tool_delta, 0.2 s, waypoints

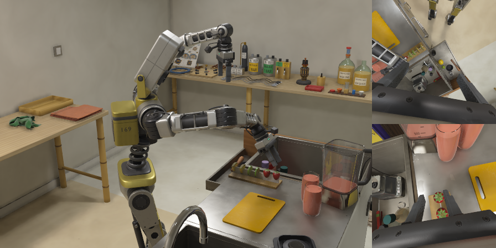R 390 841 1761, 49 82 -30, -52 0 -85, 42. L 167 489 1947, 0 100 0, -21 0 98, 110. Base. Camera 956, -1 35 94, 100 2 0

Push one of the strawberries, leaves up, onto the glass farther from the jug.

R481508534500500500500 L500501500 B500500500
